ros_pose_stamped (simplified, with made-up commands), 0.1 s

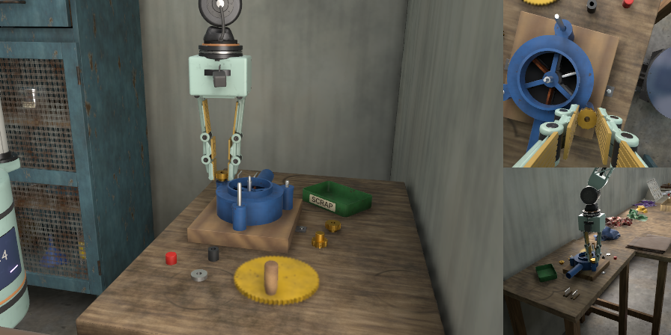R 598 171 110, 0 0 -100, -99 -12 0, 28. Base. Camera 877 -734 407, -22 93 -30, 97 23 1
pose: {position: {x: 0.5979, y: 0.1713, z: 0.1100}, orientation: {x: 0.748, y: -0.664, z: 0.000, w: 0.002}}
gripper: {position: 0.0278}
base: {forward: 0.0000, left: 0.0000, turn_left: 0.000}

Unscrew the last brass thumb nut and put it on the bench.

pose: {position: {x: 0.5980, y: 0.1714, z: 0.1101}, orientation: {x: 0.771, y: -0.637, z: 0.000, w: 0.002}}
gripper: {position: 0.0000}
base: {forward: 0.0001, left: 0.0001, turn_left: 0.000}
